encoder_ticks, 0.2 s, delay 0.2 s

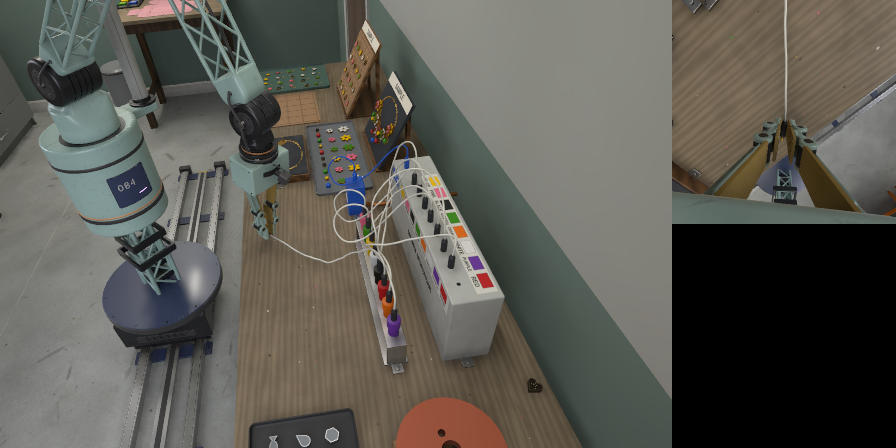R joints -8 43 115 -4 28 -166, 690 87 55, -9 -5 -100, -3 -100 5, 11. Torso joints 140. Camera 1434 -450 844, -51 55 -66, 77 63 -7
1952,2540,3351,2002,2363,161,11,140

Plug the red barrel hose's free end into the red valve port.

1990,2499,3274,2092,2502,399,0,140
